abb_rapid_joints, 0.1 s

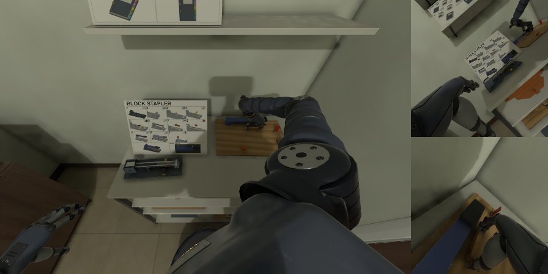R joints 52 69 -83 58 60 -79 126, 383 -701 830, 0 0 -100, -60 -80 0, 65, tips 14 2 125, 24 82 125, 6 82 125, -10 40 60, -21 40 54. L joints 107 81 -145 124 -129 -5 -163, 424 225 957, 27 -32 -91, -58 69 -42, 96, tips 15 12 123, 21 -106 124, 4 -106 125, -13 -107 122, -28 -104 102. Torso joints 760. Base. Head -41 49. Camera 109 -51 1467, 49 -42 -76, -65 -76 0
T_ROB_R: MoveAbsJ [52.5,69.5,-82.5,58.2,59.9,-78.9,126.4], vmax, fine, tool0;
T_ROB_R: g_MoveTo 64.8;
T_ROB_R: Set_thumb [14.3,2.3,124.9];
T_ROB_R: Set_index [23.9,81.8,125.4];
T_ROB_R: Set_middle [6.3,82.3,124.8];
T_ROB_R: Set_ring [-9.5,40.4,59.8];
T_ROB_R: Set_little [-20.9,39.7,54.0];
T_ROB_L: MoveAbsJ [106.9,80.8,-145.1,123.9,-129.4,-5.1,-163.2], vmax, fine, tool0;
T_ROB_L: g_MoveTo 96.0;
T_ROB_L: Set_thumb [15.1,12.0,123.1];
T_ROB_L: Set_index [21.1,-105.7,124.2];
T_ROB_L: Set_middle [4.0,-106.2,125.3];
T_ROB_L: Set_ring [-12.5,-106.9,121.5];
T_ROB_L: Set_little [-28.1,-104.4,102.2];
Set_torso [759.6];
Set_base [0.0,0.0,0.0];
Set_head [-40.5,49.4];

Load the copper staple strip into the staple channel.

T_ROB_R: MoveAbsJ [52.6,70.4,-82.4,59.8,59.6,-79.1,126.3], vmax, fine, tool0;
T_ROB_R: g_MoveTo 50.1;
T_ROB_R: Set_thumb [15.3,17.3,124.9];
T_ROB_R: Set_index [22.8,72.4,124.5];
T_ROB_R: Set_middle [6.4,77.0,124.0];
T_ROB_R: Set_ring [-9.6,40.4,58.4];
T_ROB_R: Set_little [-20.7,39.9,52.7];
T_ROB_L: MoveAbsJ [107.0,80.9,-145.2,124.0,-129.5,-5.1,-163.2], vmax, fine, tool0;
Set_base [0.1,0.0,0.0];
